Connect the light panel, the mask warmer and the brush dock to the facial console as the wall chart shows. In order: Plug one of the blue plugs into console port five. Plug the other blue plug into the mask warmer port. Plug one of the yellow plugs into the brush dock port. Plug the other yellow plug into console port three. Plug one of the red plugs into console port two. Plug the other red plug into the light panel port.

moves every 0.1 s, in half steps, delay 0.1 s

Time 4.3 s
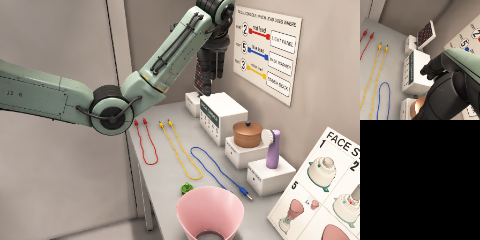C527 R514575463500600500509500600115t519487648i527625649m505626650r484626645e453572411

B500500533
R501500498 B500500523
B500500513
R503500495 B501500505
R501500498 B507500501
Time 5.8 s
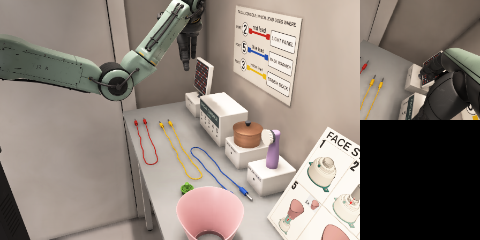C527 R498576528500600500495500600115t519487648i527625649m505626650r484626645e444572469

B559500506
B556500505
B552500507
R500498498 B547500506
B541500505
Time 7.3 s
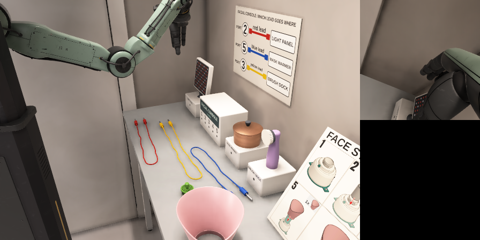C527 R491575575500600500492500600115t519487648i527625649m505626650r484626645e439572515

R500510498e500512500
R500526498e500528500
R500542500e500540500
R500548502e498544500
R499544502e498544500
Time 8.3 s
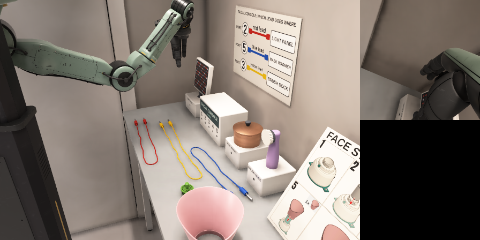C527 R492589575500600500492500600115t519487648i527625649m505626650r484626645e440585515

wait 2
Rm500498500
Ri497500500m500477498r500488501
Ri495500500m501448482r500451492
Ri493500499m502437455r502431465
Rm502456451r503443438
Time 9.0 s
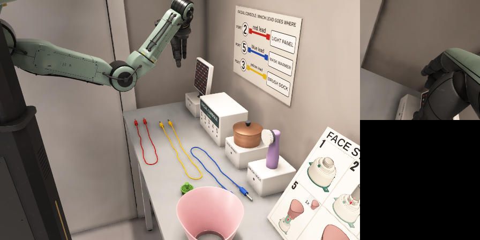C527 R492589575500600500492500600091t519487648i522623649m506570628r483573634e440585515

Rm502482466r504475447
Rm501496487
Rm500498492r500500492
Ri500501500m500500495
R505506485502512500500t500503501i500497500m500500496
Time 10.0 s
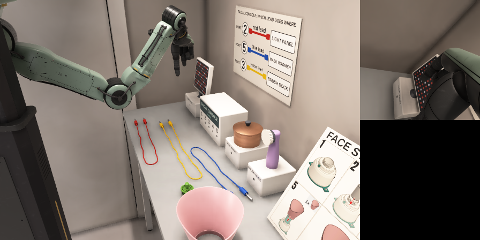C527 R496595560502600507533493594062t520499649i520609650m508553590r487548580e435599506

R524538406510572498500t500510500i500490492
R524538406510572498500t500510495i501490487
R524538406512572497500t500511488i502491484
R524538406512572497500t501510484i502491489
R524538406510572498500t502507486i502491495
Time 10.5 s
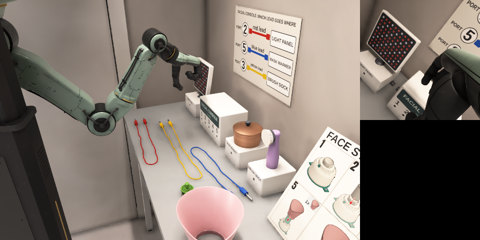C527 R504606531513598516588482543033t521519637i522589632m508552589r487548580e418621490

R523538404510572498500t502507491i501495498
R523538404512570497500t501508496i500497499
R523538404512572497500t500504501
R523538404512572497500t499501502i500494499m500500498r500500498
R523538404511572495500t500496499i500499500m500500501r499500500
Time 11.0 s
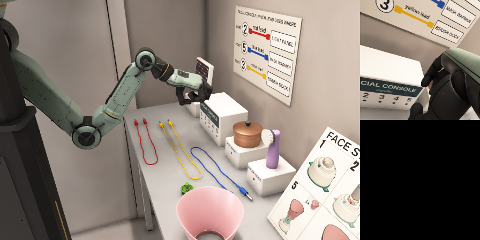C527 R510615507524596516596479481021t522527630i523583630m508552589r487549580e408628486

R523538404509572496500t500500498i500499500m500500501r500500501
R522540407509572496500t501504499i500501501r500500501
R522540407509574496500t500505500
R520540407509574496500t500502500i500499500
R520540407509572494500t500507497i501492497m500500497r500500497
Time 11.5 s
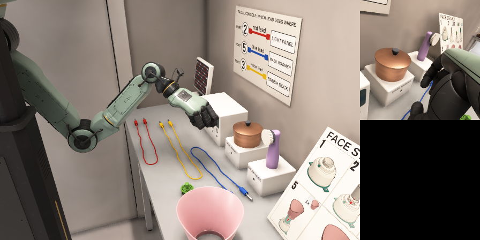C527 R516626477537593505554483418018t522530629i523581631m508552590r487548580e406629484

R522542407507572494500t500501500i500499500m500500499r500500499
R522542409507574494500t500502500i500499500
R524540410509574494500t500498501i499504501m500500502r500500502
R525538412511570493500r500500501
R522536417511566493500
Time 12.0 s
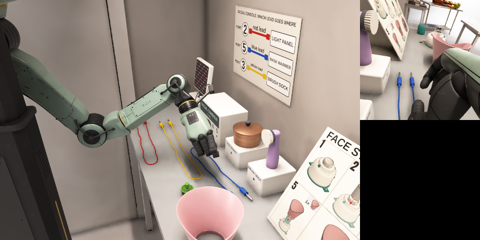C527 R523638450541590487487491401016t522532629i523580630m508552590r487548580e419621481

R516534427511558493500
R510532436509550496500
R503532450505538497500
R500534465503528497500
R497526480502516500500
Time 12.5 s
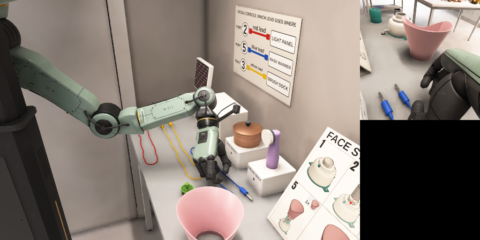C527 R525648434537590476446500416016t522531629i523581630m508552590r487548580e432610475

R498508492
hold
R500500500
hold
hold
hold
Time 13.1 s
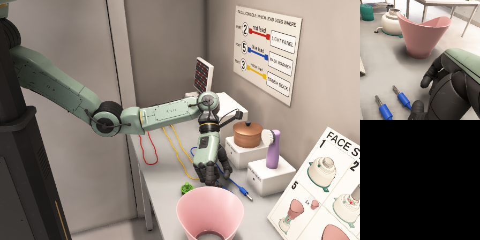C527 R525649432536590476445500417016t522531629i523581630m508552590r487548580e432609474

hold
R500498502
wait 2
R502502500
R512508491
R525516482502500500500
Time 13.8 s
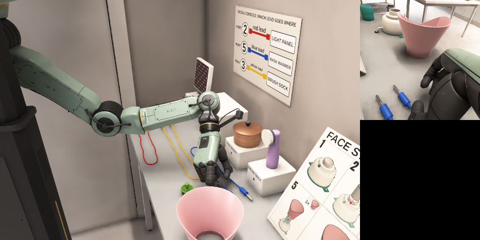C527 R525649433536590476445500417016t522531629i523581630m508552590r487548580e433609475

R530524481
R525530484502498501500
R509530488
R495530489
R486526491
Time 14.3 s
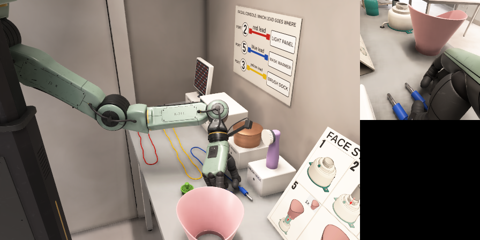C527 R531657428535591477445500416016t522531629i523581630m508552590r487548580e438603472

R486518491
R491508496
hold
R498504500i500500501
hold
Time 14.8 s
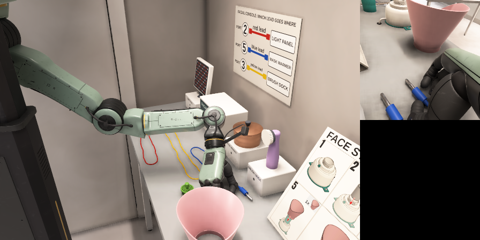C527 R529660427536590477445501416016t523531628i523581630m508552590r487548580e436605471

Rt499502501i500499501
Rt499505500i500496500
Ri500495500
Ri501495500
Ri501495500
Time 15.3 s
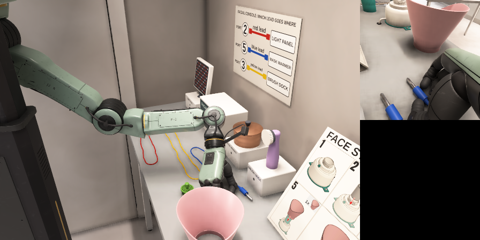C527 R528660427536590477445501416010t523535628i523576630m508552590r487548580e436606471

Rt500502500i501495500
Rt499503500i500495500
Rt499503500i500495500
Rt499500500i500499500m500500499
Rt500503499i500497498m500500497r500500497
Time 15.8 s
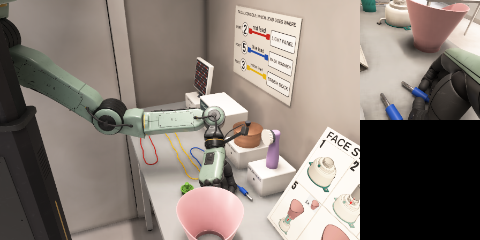C527 R528660426536590477445501416004t522538628i524570631m508552590r487548580e436606471

Rt501506497i501495496m500500496r500500496
Rm500500496
Rt500508498i501493498m500500496r500500497
Rm500500496r500500497
Ri501493498m500500496r500500497
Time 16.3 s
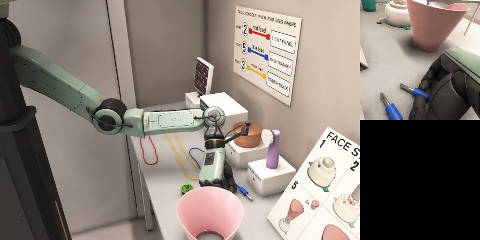C527 R528660427536591477445501416002t523540627i525568629m508553584r487549575e436606471

Rt501508498m500500496r500501497
Rm500500496r500501497
Ri502492496m500500497r500501497
Rm500501497r500501497
R500500500t501510496i502490495r500501498
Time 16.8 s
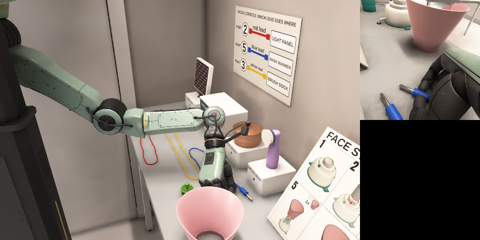C527 R528660427536591477445501416001t523540628i525568630m508553578r487550570e436606471

R500484502500498500500t502516493i502485492r500501499
R500460508500496500500i502485491r500501499
R497438523498490500500t502511495i500489494m500501499
R491426539498484500500t503508496i497492495r500501498
R484430553500478500500t504510495i499490494r500501499
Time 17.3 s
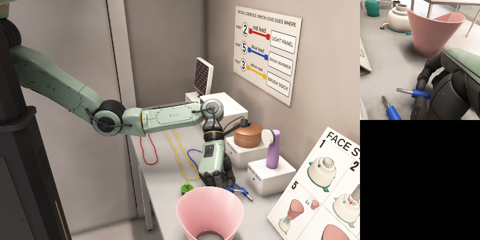C527 R528650430537591479450500413001t521541628i527568630m508554576r487551568e432609474

R480438566500474500500t504513494i501488493
R475456578498470500500t504515493i503486492
R469472587498466500500t504517492i504485491
R464494593500464500500t504518491i504484490
R462510595500462500500
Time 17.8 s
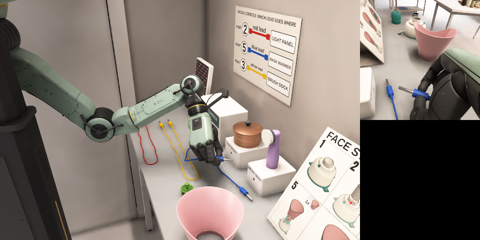C527 R521637452542590490477500403001t522541628i525567630m508555575r487552567e419621481

R462518595500462500500
R462520595500464500500
R464522594502464500500
R469522595502464500500
R472524593500464502500
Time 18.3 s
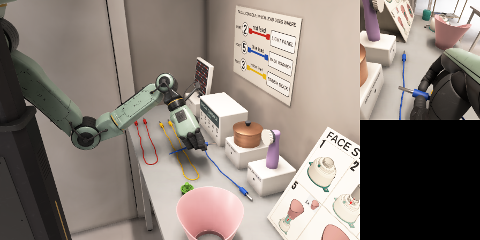C527 R511642479543590505512500401001t522541628i525568630m508555575r487552567e403630487

R477526587500466502500t504516493i503486492
R494528573502474500500t504517491i503484490
R515528556502482500500t504516492i503486491
R527526537502490500500t504517491i503484490
R529520520502496500500
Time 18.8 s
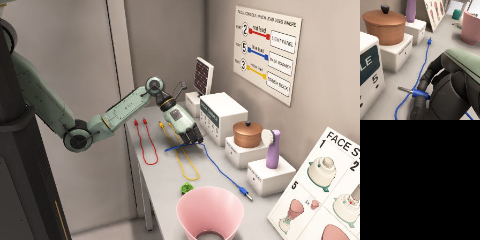C527 R510649500540590515536500407001t522541628i526568630m508555575r487552567e398632490

R518510508
R506502501
Rt504515493i503487492
Rt504510496i502490495m500500499r500500499
Rt503507498i500493497
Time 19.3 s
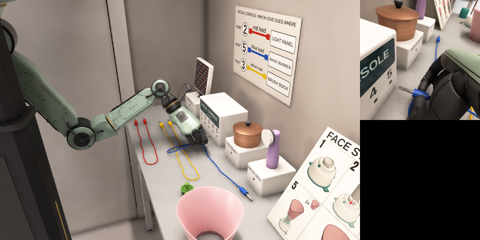C527 R513652501540590516537500407001t522541628i527568630m508555575r487552567e400631491

Rt503507497i499493496
Rm500500501r500500501
R507498503498506500500
R516500507499516502500
R521500510499518504500
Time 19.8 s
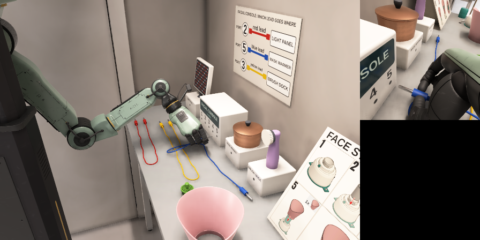C527 R514651502540590514534500406002t523540628i525568630m508555575r486552567e403629492

R523500509499514504500
R520500508499508502500
R515500505
R509498502
hold
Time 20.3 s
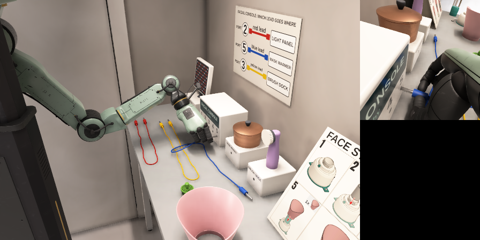C527 R519652503539592510525500403002t523540628i525568630m508555575r486552567e409625495

hold
R500500500
hold
R507500503
R511498504
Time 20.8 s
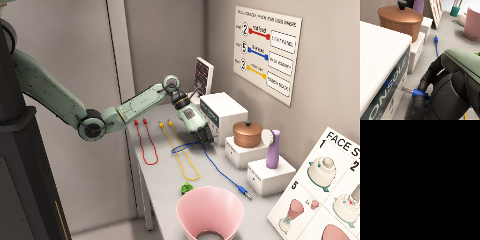C527 R520652504539592510525500403002t523540628i525568630m508555575r486552567e409625496

R513498503t502509497i501491496
R515500505t502511496i501490495
R516500507t503513495i502488494
R513500505t503515494i503487493
R516500507t503516492i503485491
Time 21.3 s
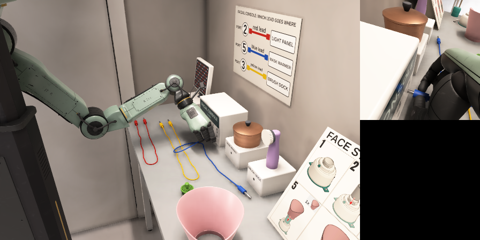C527 R523652504539592510525500403001t523541628i525568630m508555575r486552567e412623497

R520500508t504518491i503482489
R525500509i502481488
R525500509t506518491
R522500507i504482489
R520500506
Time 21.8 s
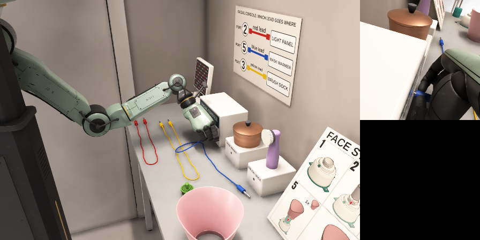C527 R526651506539591510525500403001t521542628i524568631m508555575r486552567e415621498

Rt503518491
hold
hold
R507502503
R500502500
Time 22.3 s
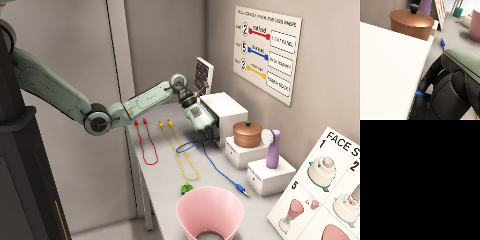C527 R526651506539591510525500403001t521542628i524568631m508555575r486552567e415621498

R498502499
R496502499
R496502499
R496502499
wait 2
R498502500t501510496i502490495
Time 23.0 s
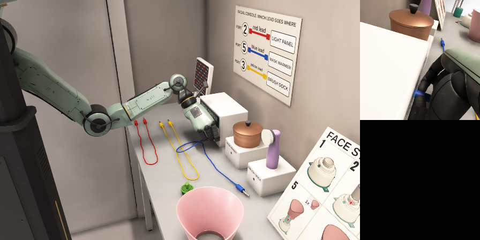C527 R526651506539591510525500403001t522542628i524568631m508555575r486552567e414621497

R500502500t499500500i500499500
Rt500499500i500501500
hold
Rt501499500i500501500
R500498498i500501500
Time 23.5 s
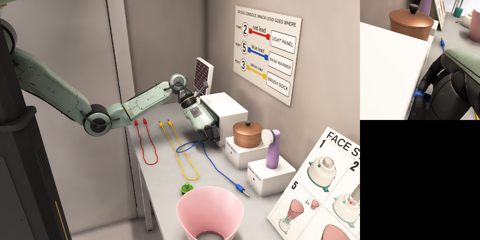C527 R526651506539591510525500403003t521540628i524570631m508555575r486552567e415621497

R492482494500502500500t500495501i499505500m500500501r500500501
R488466482500504500500t500490501i498511499m500499506r500498505
R490462455500510500500t501489501i499511499m500498509r500496508
R494466430500516500500t500495500m500498509r500497508
R496474413502520500500t501500499m500500507r500499506
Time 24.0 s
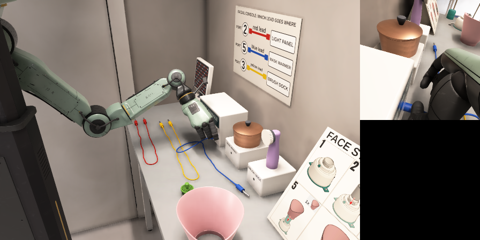C527 R524644496540591507518500402019t522529629i523582630m508552584r487549575e415622495

R498482402502522500500t500502499m500500505r500500504
R505490398500522498500t500501500r500500503
R512496399500524498500
R516500402500524498500
R519502403500524498500
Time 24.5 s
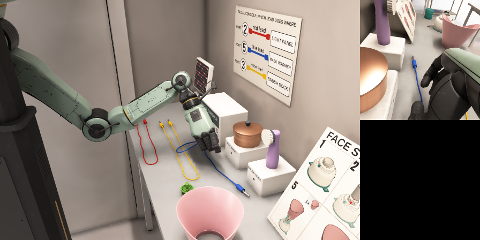C527 R526641468542591499496501400018t522531629i523582630m508552589r487548579e420620485

R519506403498524499500
R519506403498524499500
R519510413498522499500
R519514430498520499500
R513524452498514500500
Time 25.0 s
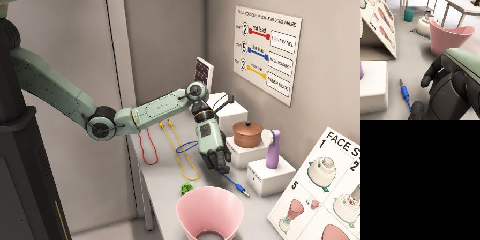C527 R531644444542590490476500403018t522531629i523582630m508552589r487548579e426615478

R508530473500508500500
R504522489
hold
hold
hold
R514510497
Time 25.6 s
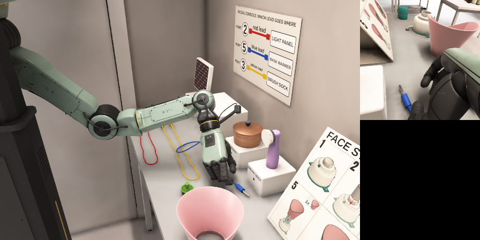C527 R533648439541590488471500404018t522531629i523582630m508552589r487548579e429613475

R529522491
R531528491
R527528492
R515526494
R505522497498500499500
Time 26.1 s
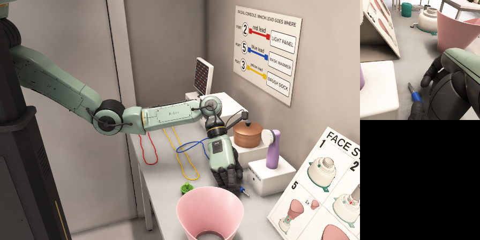C527 R539654437541590488471500404018t522531629i523582630m508552589r487548579e435607474

R500518498
R498512499
R493510497502504500500
R489506496502508501500
R485502495500510502500
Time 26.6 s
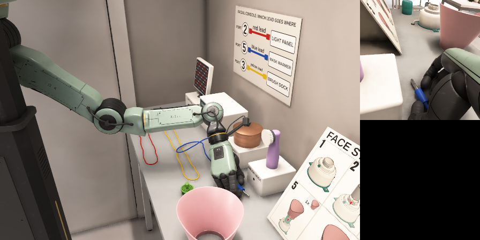C527 R539659436541590487469500405018t522531629i523582630m508552589r487548579e435606474

R482502494500510500500
R480502492500512500500
R477502491500514500500
R477502491500516502500
R478502493500514502500
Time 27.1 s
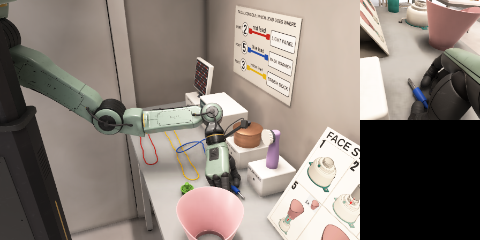C527 R533660434539590482458500409018t522531629i523582630m508552589r487548579e434607474

R487502495
R495502497500502500500
hold
hold
hold
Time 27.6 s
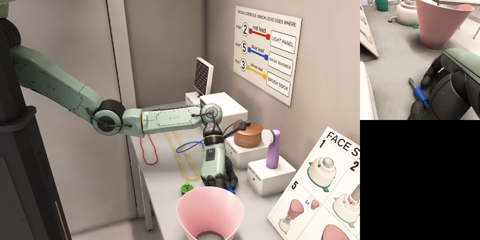C527 R531660433538590480454500411018t522530629i523582630m508552589r487548579e434608474

R501500504500516500500t500501500i500499500
R499500506500528500500t500505500i500496500
R499500504498520500500i500496500
Ri501496500
Ri501496500
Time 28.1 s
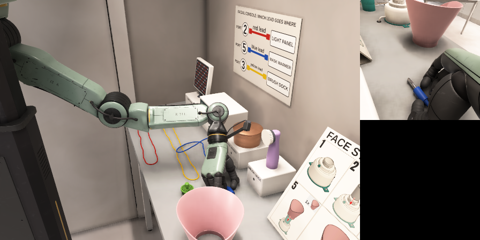C527 R531660433535590475442500418013t523534629i523579630m508552589r487548579e440601475

Rt499501500i500496500
Rt499502500i500496500
Rt500503500i500496500
Rt500503500i501495500
Rt500503500i501495500
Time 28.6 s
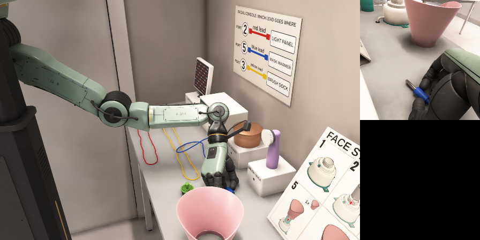C527 R531660433535590475442500419006t522537629i524573630m508552589r487548579e440600475

Rt500500499i500499499
Rt500503498i500498498m500500497r500500498
Rt501506497i501495497m500500496r500500496
Rt501510496i502492496m500500496
Rt501505498i501496498m500500496r500500496
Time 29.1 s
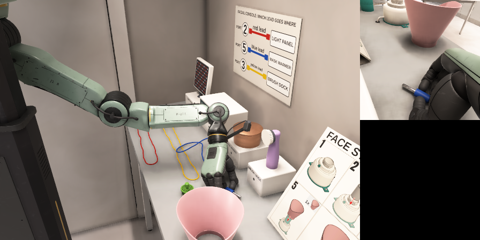C527 R531660433535590475442500419002t523540627i525569629m508552586r487549577e440600475

R500488502t501507498i501493498m500500496r500500497
R500470502500498500500m500500496r500500497
R496460509500492502500t501507498i501492497m500500496r500501497
R490458519502486501500t501508497i501492496m500500496r500501497
R483462524502482500500t501510496i501490495m500500497r500501497
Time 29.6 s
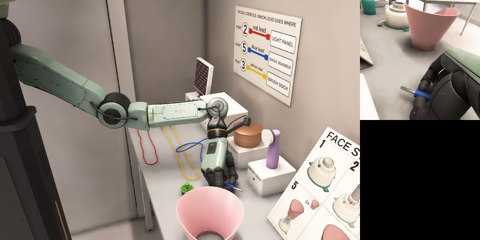C527 R530653435535591477445500416000t522541628i525569630m508553580r487549571e436605476

R480466529502476500500t502512495i502488494m500501497r500501497
R478470536502470501500t503514494i503486492r500501498
R475476543502468501500t503516493i503485491r500502498
R476488547502466501500t503517492i503483490
R476498549504464501500t503518491i502482489
